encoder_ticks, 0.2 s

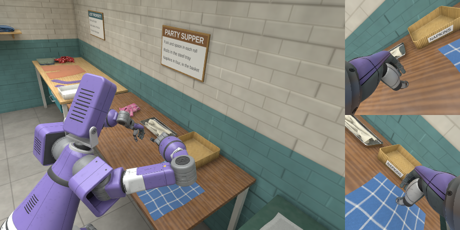R joints 141 47 -111 115 61 -65 76, 559 -145 123, 2 0 -100, 100 1 2, 32, tips 15 23 124, 21 70 126, 4 70 125, -13 71 122. L joints 107 49 -69 116 50 -85 63, 557 151 123, 2 0 -100, -100 -1 -2, 24, tips 15 -27 124, 21 -66 125, 4 -66 125, -13 -67 122. Torso joints 343. Base. Camera -226 -749 937, 69 55 -46, 65 -75 7
3651,2585,783,3356,2739,1308,2917,32,15,23,124,21,70,126,4,70,125,-13,71,122,3264,2601,1259,3366,2620,1082,2764,24,15,-27,124,21,-66,125,4,-66,125,-13,-67,122,343,0,0,2048

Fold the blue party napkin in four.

3651,2584,783,3355,2739,1308,2917,32,15,23,124,21,70,126,4,71,125,-13,70,122,3263,2602,1259,3366,2620,1083,2763,24,15,-27,125,21,-66,125,4,-66,125,-13,-66,122,343,-9,-30,2057
